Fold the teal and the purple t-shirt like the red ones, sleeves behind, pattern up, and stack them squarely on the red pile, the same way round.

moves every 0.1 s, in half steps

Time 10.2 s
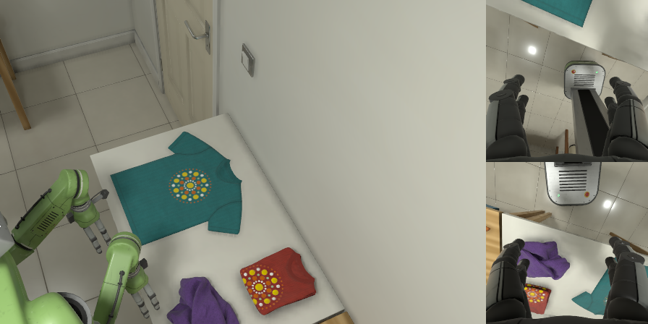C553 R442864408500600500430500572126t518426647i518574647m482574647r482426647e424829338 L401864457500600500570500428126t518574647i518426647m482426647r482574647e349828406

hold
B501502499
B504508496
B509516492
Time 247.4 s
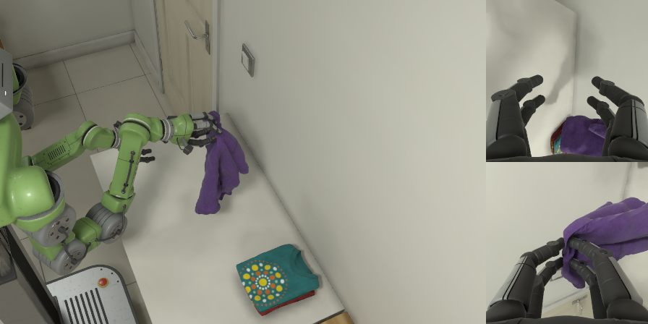C553 R494800509582541540464591480000t518493648i518508648m482506647r482490648e418838448 L443862542573559534554419524073t518545647i518457647m482457647r482541647e329852498

R487504499495496497500 L493500506503502508500t500494500i500512500m500512500r500489500
R486506498493494497500 L493500506503504508500t500492500i500506500m500506500r500495500
R483506499490492498500 L491498505503506508500t500490500i500505500m500505500r500496500
R480508500488492497500 L490498507502506510500t500498499i500504499m500504499r500496499
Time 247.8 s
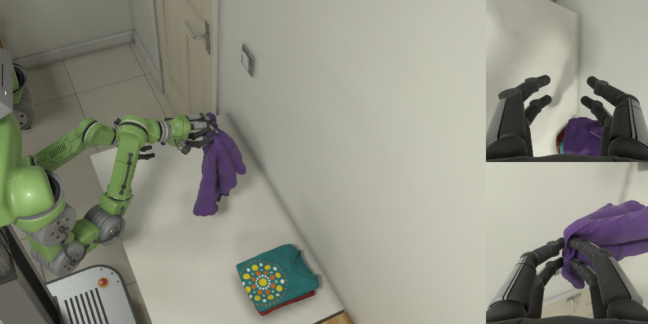C553 R491801509581542541467590473000t518493648i518508648m482506647r482490648e416838447 L442862543571562534559422521054t518537647i518466647m482466647r482532647e331852497

R478510499488492497500 L490498508501504512500t500490498i500518496m500518496r500482496
R478512499486490496500 L489500510503506512500t500497500i500502500m500502500r500499500
R478512499486488496500 L488502512503506512500t500496501
R476510500486488496500 L489500510502508514500r500508502
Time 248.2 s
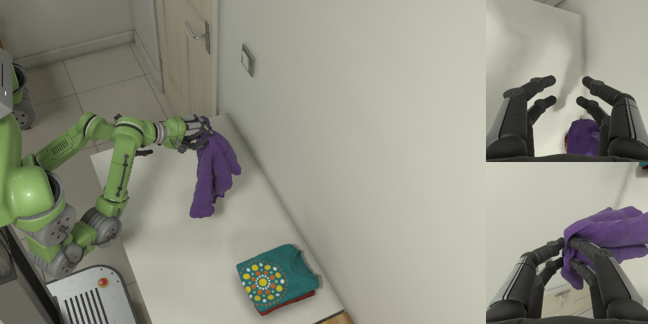C553 R487804509579544543471588463000t518493648i518508648m482506647r482490648e414839445 L439862546566568532566427517042t518531646i518473646m482473646r482526646e334852497

R476512500485488495500 L487500509502508514500t500499500
R476512500485488493500 L487500509503508512500i500499500m500499500
R477512498484488492500 L487500509503508512500
R477512498483488494500 L487500509502508514500
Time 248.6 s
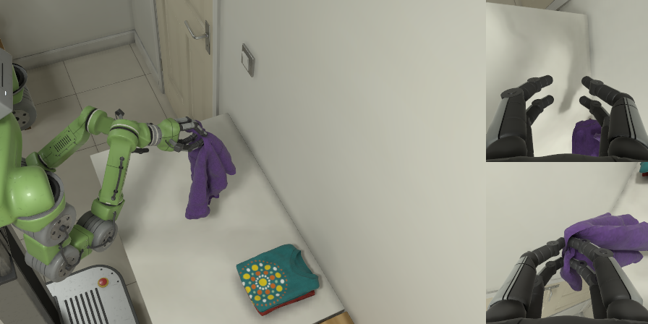C553 R482807510577545545479584451000t519493648i518508648m482506647r482491648e411840443 L437863548561574529574434511044t518530647i518470647m482470647r482529647e338852498

R476512500483488494500 L488500508502508514500
R476512500484488492500 L490502508502508514500
R476512500484488492500 L489500510501508512500
R478512501481488493500 L488500508501508512500
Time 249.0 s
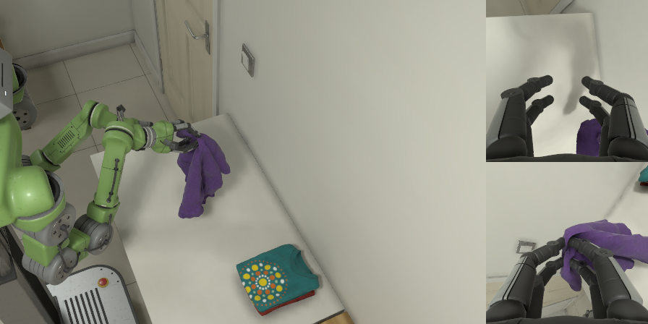C553 R478810510575547545487578439000t519493648i518508648m482506647r482491648e409841441 L435863550555579527581441506044t518530646i518470647m482470647r482530647e342851499

R478512499479486493500 L488502508500508513500
R477512498480486491500 L488502508500508513500
R476514500482486492500 L489502506501508512500
R476512500479488493500 L487502505501510512500
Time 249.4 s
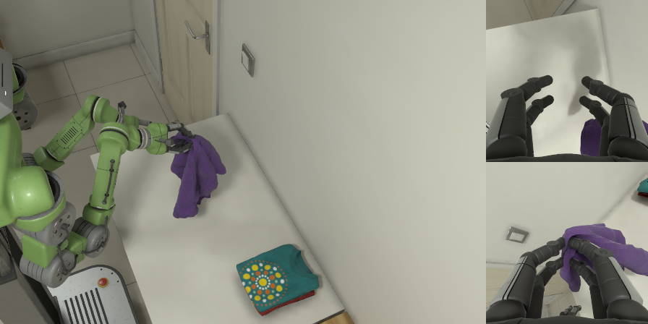C553 R473813510574550546498569428000t519493648i518508648m482506647r482491648e406842438 L432864552549584524586449500044t518530646i518470647m482470647r482530647e345849500

R476512500479488493500 L488502508500510513500
R476512500479486493500 L488502508500510513500
R478514499479486493500 L489502506501508512500
R478512499480486491500 L487502505501508512500
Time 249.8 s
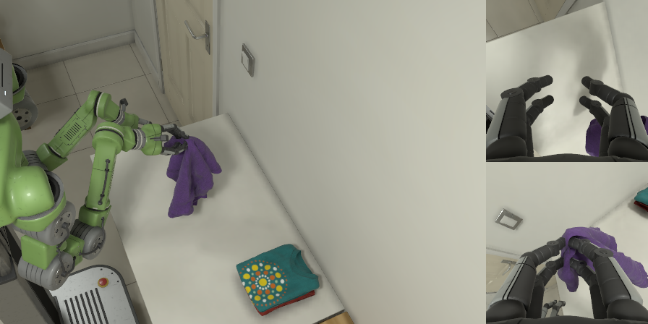C553 R469816511572553545509557418000t519493648i518508648m482506647r482491648e404841437 L430865554543588521590457494044t518530646i518470647m482470647r482530647e348848502

R476512500482486492500 L487502505499510511500
R476514500481484493500 L487504505499510513500
R476514500481484493500 L489504506499510513500
R478514501479484493500 L489504504499510511500
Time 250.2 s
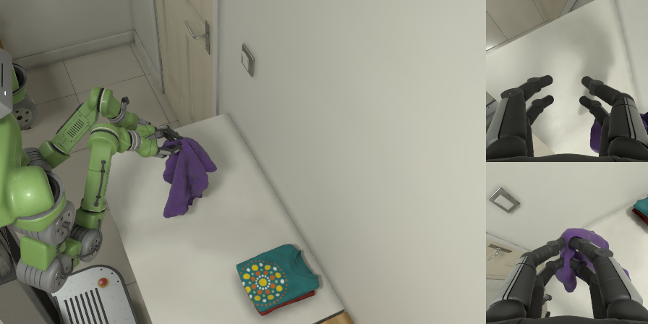C553 R464819511570555545521544413000t519493648i518508648m482506647r482491648e402841434 L427866555537591517593465488044t518530646i518470647m482470647r482530647e350846504

R478512501479486493500 L488504503499510511500
R478512499481486493500 L488504503499510511500
R478510499484486492500 L488504503499508511500
R481512498485486493500 L489502504499508511500
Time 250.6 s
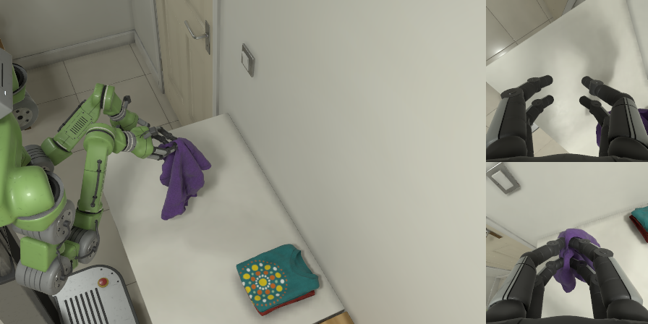C553 R459822511569558544533530410000t519493648i518508648m482506647r482491648e401841432 L425868556531594514594472481044t518530646i518470647m482470647r482530647e352844505

R483510499485488495500 L490502502500508509500
R485508500486490496500 L490504502499506506500
R487508500489492495500 L493504501499506506500
R487506499491492496500 L493502501499504506500
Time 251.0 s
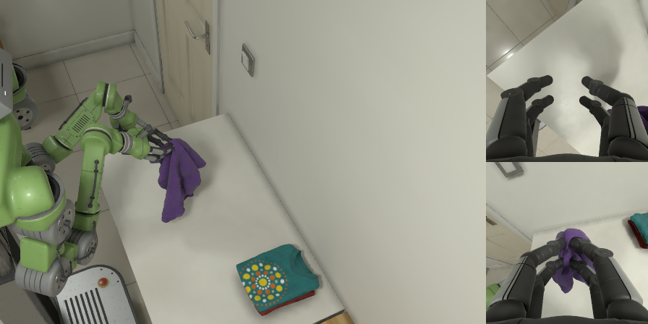C553 R456824512567560544540520411000t519493648i518508648m482506647r482491648e400840431 L423869557526596512595478476044t518530646i518470647m482470647r482530647e353842506

R490504498493492497500 L494500499500504504500
R492502498495494497500
R495502497 L496500498499502502500
R495502497498498499500 L498500499499502502500
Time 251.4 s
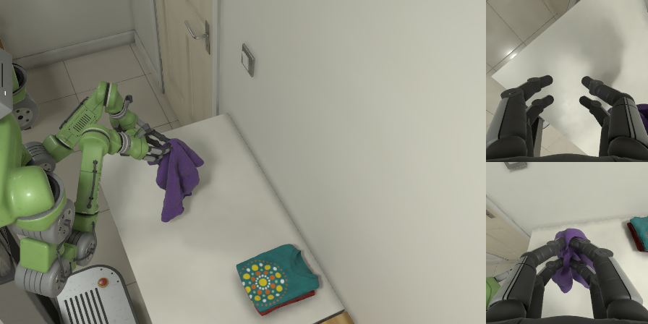C553 R455825512567560544544515412000t519493648i518508648m482506647r482491648e399840430 L422869557524597511595480475044t518530646i518470647m482470647r482530647e353842506

hold
L498498499
hold
hold
hold
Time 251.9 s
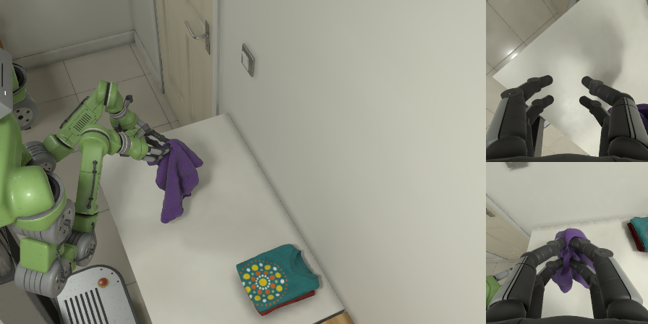C553 R455825512566560544545515412000t519493648i518508648m482506647r482491648e399840430 L422869557523597511595480474044t518530646i518470647m482470647r482530647e353841506

hold
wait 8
R498500499
R497504503
R495510506
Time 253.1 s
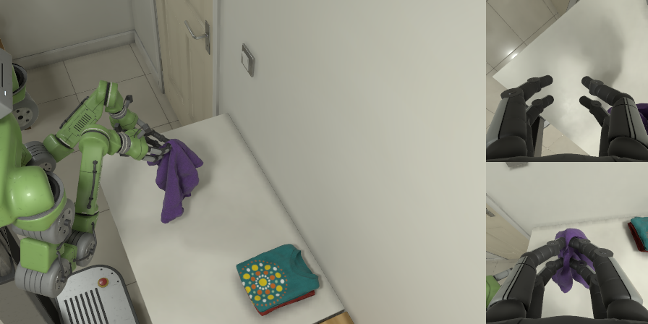C553 R454826512566560544545515412000t519493648i518508648m482506647r482491648e399841430 L422869557523597511595480474044t518530646i518470647m482470647r482530647e353841506

R495514511499500502500
R495518515
R493524519499500502500
R494530522499500502500
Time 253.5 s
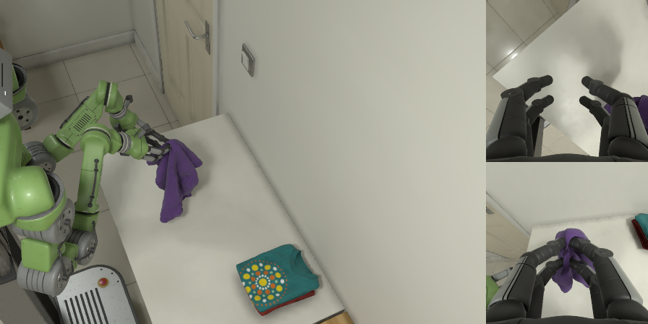C553 R454831516566562543544515412000t519493648i518508648m482506647r482491648e399841431 L422869557523597511595480474044t518530646i518470647m482470647r482530647e353841506

R497536521499498502500
R501542516498498504500
R508546510
R516550508497498503500
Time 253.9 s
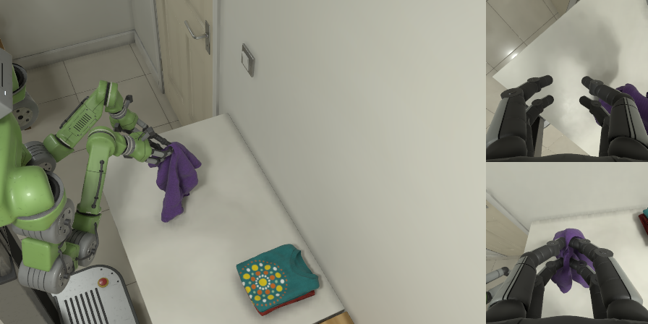C553 R455840520564564543545515412000t519493648i518508648m482506647r482491648e399844432 L422869557523597511595480474044t518530646i518470647m482470647r482530647e353841506

R524552505497498503500
R530552503497498503500
R535552501495500502500
R539550501495500502500
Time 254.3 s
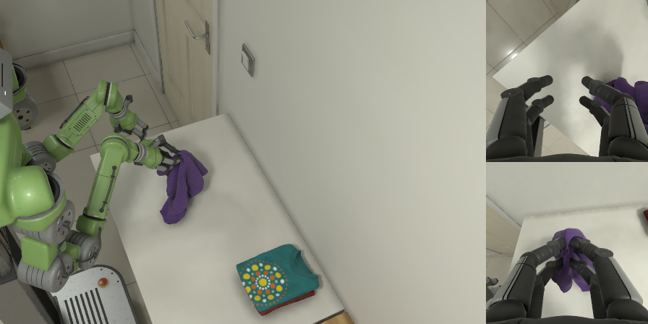C553 R462852521562567541545512412000t519493648i518508648m482506647r482491648e400847431 L422869557523597511595480474044t518530646i518470647m482470647r482530647e353841506

R543550502495498502500
R545550503494498504500
R546548501495500502500
R546548501495500502500
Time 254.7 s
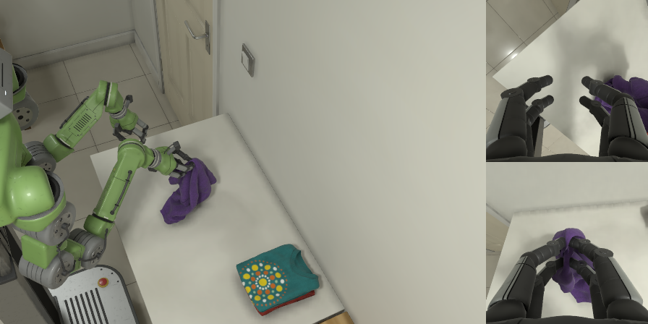C553 R472863522560570538545510411000t519493648i518508648m482506647r482491648e403848433 L422869557523597511595480474044t518530646i518470647m482470647r482530647e353841506

R544548500494498504500
R543544502494498504500
R545544503495500502500
R546544501494500504500
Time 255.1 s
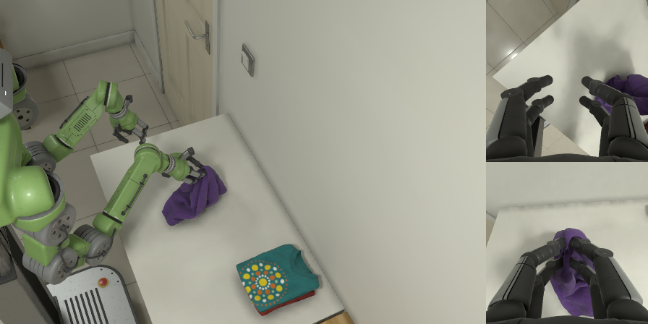C553 R481873523558573535545507411000t519493648i518508648m482506647r482491648e407849436 L422869557523597511595480474044t518530646i518470647m482470647r482530647e353841506

R546542501496500505500
R547540502496498505500
R547542502494498504500
R550540501494500504500
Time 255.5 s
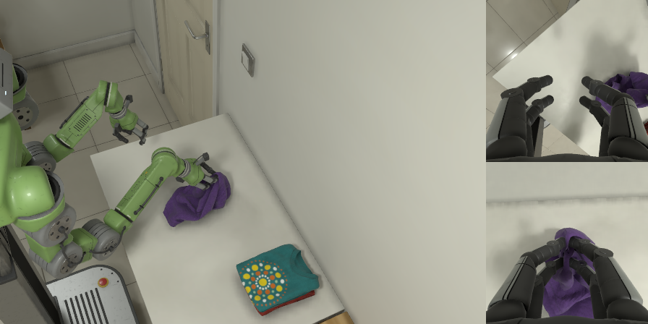C553 R492883523555577532546505411000t519493648i518508648m482506647r482491648e412848441 L422869557523597511595480474044t518530646i518470647m482470647r482530647e353841506

R550538501495500506500
R549536503495498506500
R549536503494500504500
R549534503494500504500
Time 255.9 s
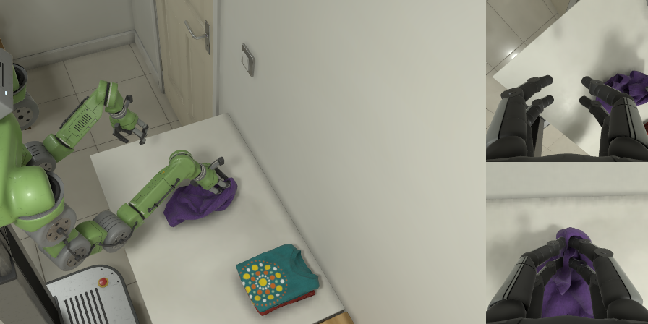C553 R503891524552581529546502411000t519493648i518508648m482506647r482491648e420846446 L422869557523597511595480474044t518530646i518470647m482470647r482530647e353841506

R549528503494500504500
R546524501494500504500
R539522502494500504500
R532518502495500502500
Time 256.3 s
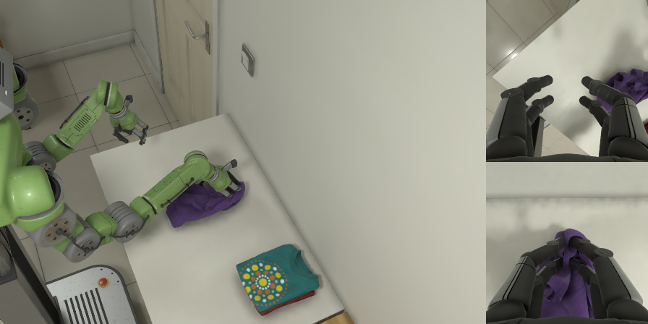C553 R512897525549584525545500411000t519493648i518508648m482506647r482491648e428841452 L422869557523597511595480474044t518530646i518470647m482470647r482530647e353841506

R529512500497500501500
R522510499497498501500
R518508499497498501500
R512504499497500501500
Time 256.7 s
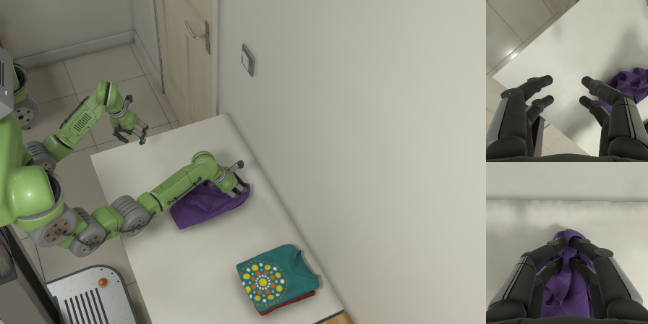C553 R517899525548585523546498411000t519493648i518508648m482506647r482491648e433838455 L422869557523597511595480474044t518530646i518470647m482470647r482530647e353841506

R507502499
hold
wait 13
Rt499530480i500457469m500461471r500541470
Rt499514490i500476484m500479486r500523485
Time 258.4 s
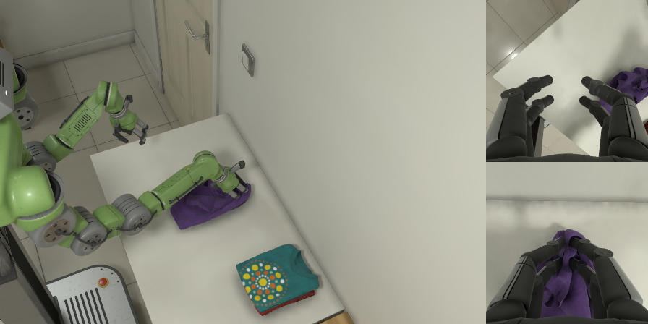C553 R518899525548585523546498411000t519493648i518508648m482506647r482491648e434837456 L422869557523597511595480474044t518530646i518470647m482470647r482530647e353841506

R499500497t499490497i500506496m500508497r500495496
Rt499478499i500522499m500524500r500480499
Rt500477501i500526501m500527501r500477500
Rt500485501i500519501r500482501
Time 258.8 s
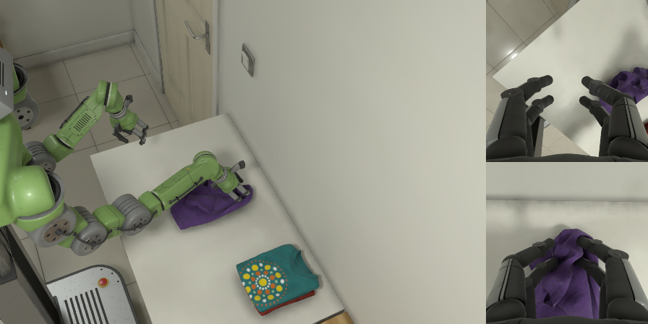C553 R518900525548585523546498411041t518471647i518527647m482527646r482473646e434837456 L422869557523597511595480474044t518530646i518470647m482470647r482530647e353841506

Rt500496500i500507500m500508500r500493500
Rm500501500r500499500
Rt500501500i500499500m500498500
R498500499r500501500
hold
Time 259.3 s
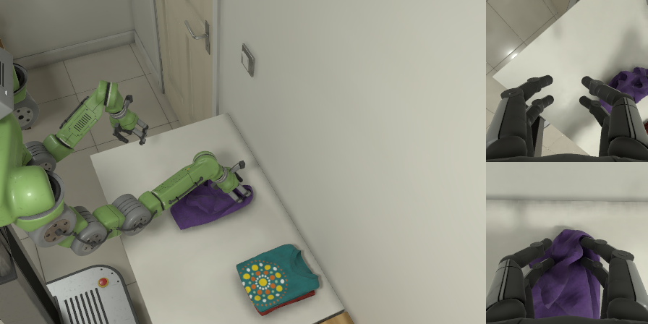C553 R518900525548585523546498411045t518470646i518530646m482530646r482470646e434837456 L422869557523597511595480474044t518530646i518470647m482470647r482530647e353841506

hold
R499500497
hold
R499500497
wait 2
R498494499
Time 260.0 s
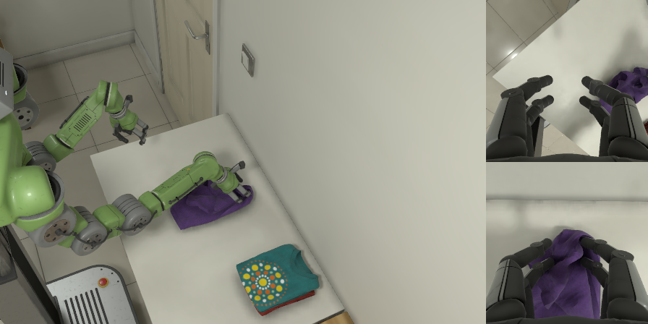C553 R518900525548585523546498411044t518470646i518530646m482530646r482470646e434837456 L422869557523597511595480474044t518530646i518470647m482470647r482530647e353841506

R498486499
R497472497
R496462494499500502500
R493450492
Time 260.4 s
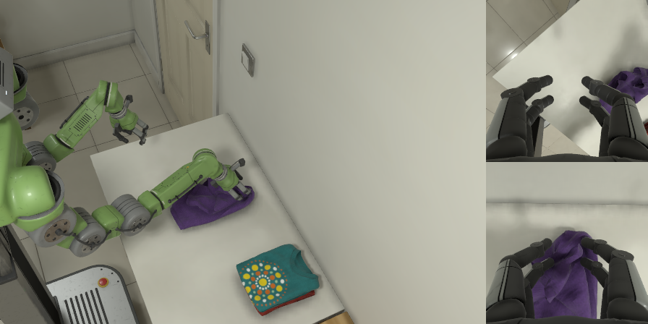C553 R517895525548585523546498411044t518470646i518530646m482530646r482470646e434837455 L422869557523597511595480474044t518530646i518470647m482470647r482530647e353841506

R490442489498500504500
R483440484497500505500
R480444477497502505500
R473448468498504508500
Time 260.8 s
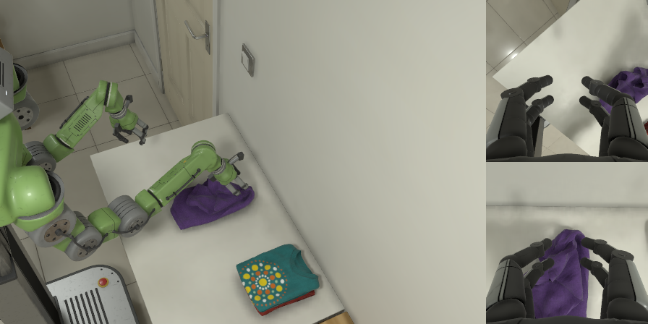C553 R514884522545587522546498411044t518470646i518530646m482530646r482470646e432836453 L422869557523597511595480474044t518530646i518470647m482470647r482530647e353841506

R465450457499506513500
R457454445500510515500
R452460436499514517500
R449468430498516519500
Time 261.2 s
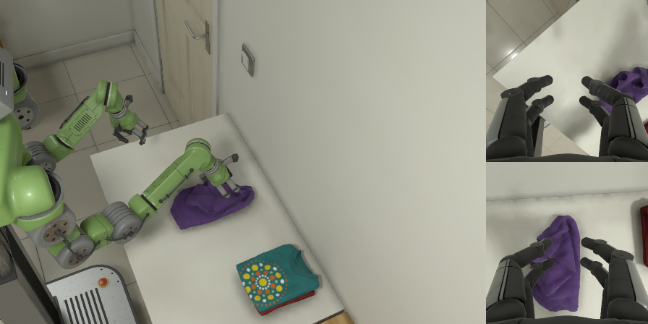C553 R506874511538591519540503408044t518470646i518530646m482530646r482470646e428837448 L422869557523597511595480474044t518530646i518470647m482470647r482530647e353841506

R447474429498518519500
R446482431498518519500
R449490434496518518500
R451498435496518518500
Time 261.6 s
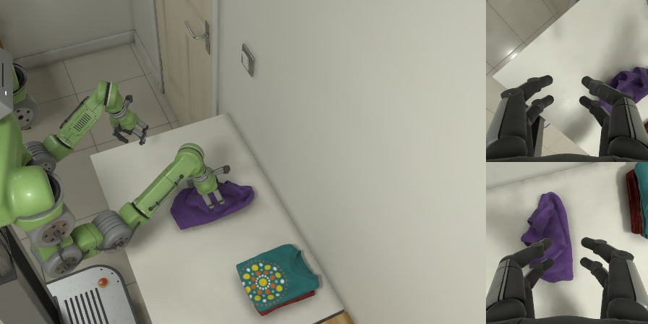C553 R494870497528595514527506404044t518470646i518530646m482530646r482470646e422837440 L422869557523597511595480474044t518530646i518470647m482470647r482530647e353841506

R450504437496518518500
R450510437496520518500
R450512437496520518500
R450516437494520517500
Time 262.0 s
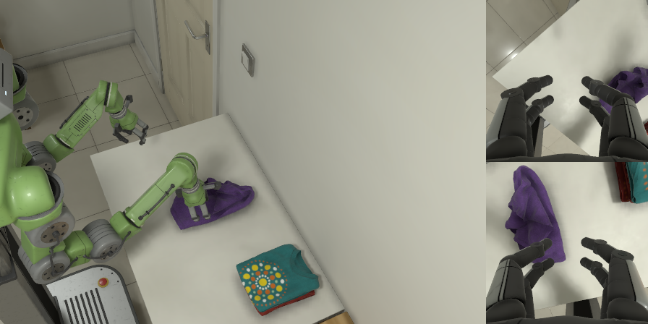C553 R484871484519598510514507401044t518470646i518530646m482530646r482470646e416838433 L422869557523597511595480474044t518530646i518470647m482470647r482530647e353841506

R452520438494520517500
R457522445495520515500
R463524452496518514500
R467522461495514511500
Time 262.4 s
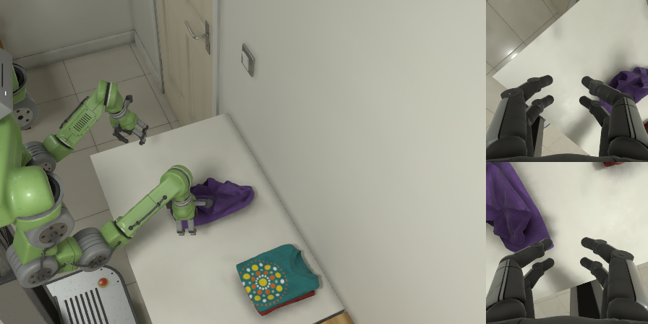C553 R474876473509599505499505400044t518470646i518530646m482530646r482470646e410839427 L422869557523597511595480474044t518530646i518470647m482470647r482530647e353841506

R475518469496510509500
R483512479497508505500
R489508486498506504500
hold
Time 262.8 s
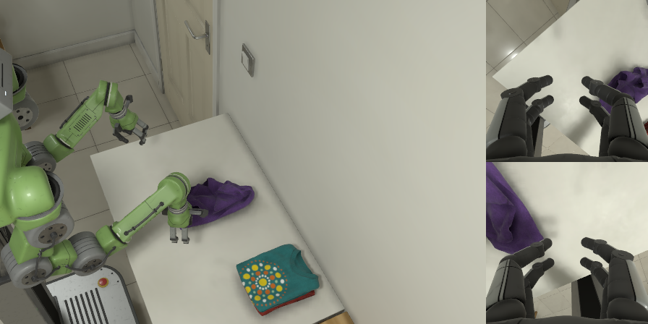C553 R471879468505600503493503400044t518470646i518530646m482530646r482470646e407840425 L422869557523597511595480474044t518530646i518470647m482470647r482530647e353841506

hold
hold
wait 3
R497498501
hold
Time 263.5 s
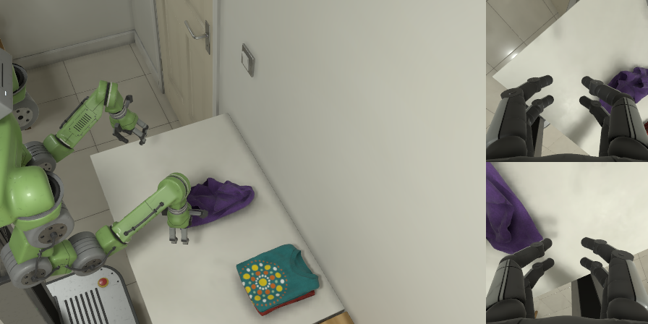C553 R470879468504600503492503400044t518470646i518530646m482530646r482470646e407839425 L422869557523597511595480474044t518530646i518470647m482470647r482530647e353841506

hold
hold
R499500502t500497500i500503500m500503500r500497500
R501500507500502500500
R503500517499506502500
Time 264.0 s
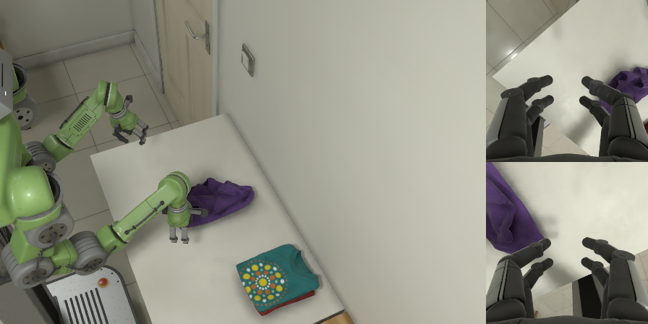C553 R471879469504600502491503400049t518467646i518532646m482532646r482468646e408839425 L422869557523597511595480474044t518530646i518470647m482470647r482530647e353841506

R507502528499508502500
R509504537499510502500
R510506544499510502500
R512510550499512502500
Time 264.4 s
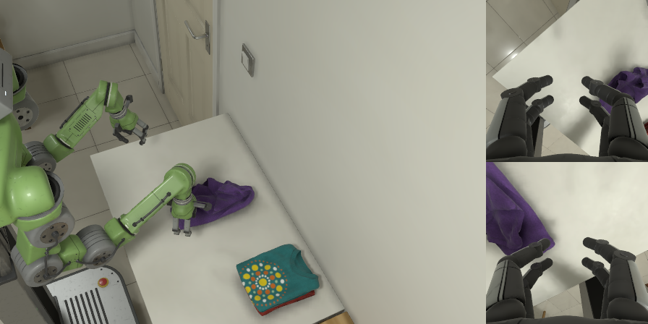C553 R473880478503600501484501401050t518467646i518533646m482533646r482467646e413839430 L422869557523597511595480474044t518530646i518470647m482470647r482530647e353841506

R512512554501514503500
R514514555501514503500
R512516554499514502500
R511518552499514502500
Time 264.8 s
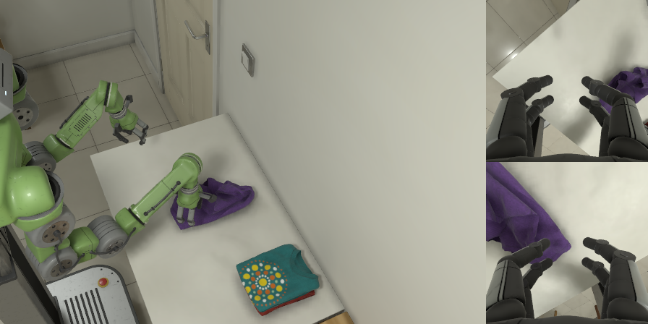C553 R476884490500600499474500404050t518467646i518533646m482533646r482467646e420839438 L422869557523597511595480474044t518530646i518470647m482470647r482530647e353841506

R510520551502512501500
R510520551503512499500
R510522551501512498500
R511526553501514498500
